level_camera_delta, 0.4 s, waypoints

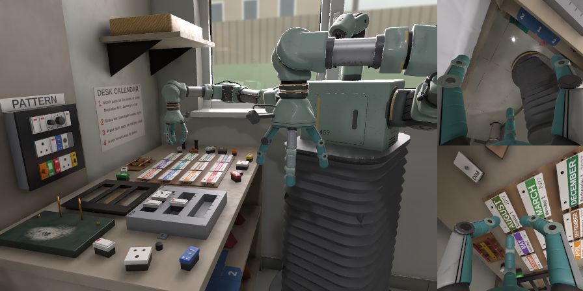R -216 304 1317, 0 100 -1, 36 -1 -93, 40, tips 0 -28 147, 24 14 147, -24 13 147. L 153 200 589, 0 100 0, -71 0 70, 142, tips 0 82 147, 71 -41 147, -71 -41 147. Base. Camera 398, -1 24 97, 100 3 0

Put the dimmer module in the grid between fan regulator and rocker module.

R495515630501523501501t500500500i500500500m500500500 L500500500 B500500500
